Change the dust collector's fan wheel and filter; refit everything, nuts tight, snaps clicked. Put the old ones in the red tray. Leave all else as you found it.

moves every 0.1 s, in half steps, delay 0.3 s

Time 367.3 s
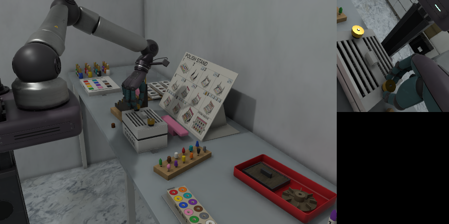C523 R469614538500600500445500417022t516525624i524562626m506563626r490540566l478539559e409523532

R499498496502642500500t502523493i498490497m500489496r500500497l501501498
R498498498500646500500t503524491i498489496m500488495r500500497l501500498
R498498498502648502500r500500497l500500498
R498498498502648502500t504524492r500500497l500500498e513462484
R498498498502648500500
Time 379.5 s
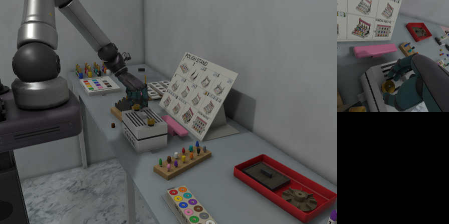C523 R470613538500600500594500467032t515523624i524570625m506571625r490540566l478540559e400491512

R495494495500402500500
hold
hold
R501498496502494500500
hold
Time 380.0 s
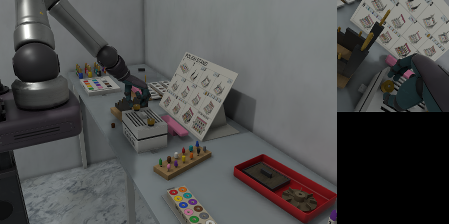C523 R469613538500600499585500553032t515523624i524570625m506571625r490540566l479539560e389495513

hold
hold
R501476496
R507454497500502500500t500493500i500507500m500506500
R538446495500506500500t500489500i500511500m500510500e546438460
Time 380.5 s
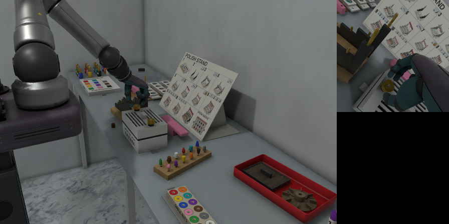C523 R469612538500600500579500561032t515523624i524570625m506571625r490540566l479539560e388497515

R573460494500512500500e571456481
R605490492500516500500
R622518493500520500500m500502500
R630538490500520500500
R630548490500520500500e598566562
